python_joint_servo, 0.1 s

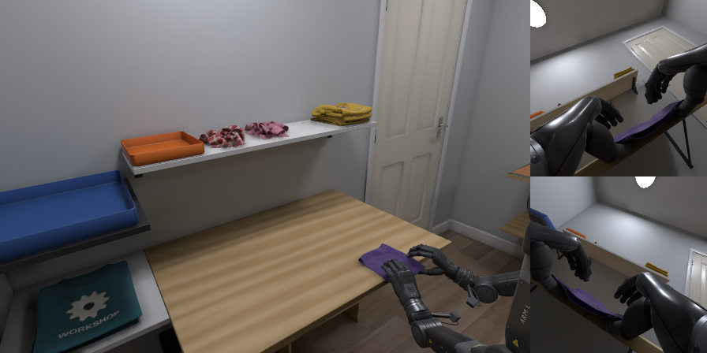R joints -3 13 -36 67 20 50 -8, 409 -57 801, 86 38 -34, 31 14 94, 39, tips 15 18 125, 21 73 126, 4 71 125, -13 72 122, -27 74 109. L joints -6 8 -28 67 8 49 -3, 409 48 800, 86 -38 -34, -31 14 -94, 38, tips 15 -19 125, 21 -72 125, 4 -72 125, -12 -72 122, -28 -75 109. Torso joints 390. Base. Camera -99 839 1493, 81 -47 -35, -52 -86 -5
right.servo_j([-0.058, 0.228, -0.630, 1.177, 0.344, 0.878, -0.148])
right.gripper.move(0.039)
right.move_thumb(0.015, 0.018, 0.125)
right.move_index(0.021, 0.073, 0.126)
right.move_middle(0.004, 0.071, 0.125)
right.move_ring(-0.013, 0.072, 0.122)
right.move_little(-0.027, 0.074, 0.109)
left.servo_j([-0.103, 0.140, -0.496, 1.172, 0.144, 0.850, -0.054])
left.gripper.move(0.038)
left.move_thumb(0.015, -0.019, 0.125)
left.move_index(0.021, -0.072, 0.125)
left.move_middle(0.004, -0.072, 0.125)
left.move_ring(-0.012, -0.072, 0.122)
left.move_little(-0.028, -0.075, 0.109)
torso.move(0.390)
base.move(0.000, 0.000, 0.000)

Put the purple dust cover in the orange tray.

right.servo_j([-0.058, 0.229, -0.630, 1.173, 0.344, 0.882, -0.146])
right.gripper.move(0.031)
right.move_thumb(0.015, 0.023, 0.125)
right.move_index(0.021, 0.068, 0.126)
right.move_middle(0.004, 0.068, 0.125)
right.move_ring(-0.013, 0.068, 0.122)
right.move_little(-0.027, 0.071, 0.109)
left.servo_j([-0.102, 0.141, -0.496, 1.166, 0.144, 0.857, -0.052])
left.gripper.move(0.030)
left.move_thumb(0.015, -0.024, 0.125)
left.move_index(0.021, -0.068, 0.125)
left.move_middle(0.004, -0.069, 0.125)
left.move_ring(-0.012, -0.068, 0.122)
left.move_little(-0.028, -0.071, 0.109)
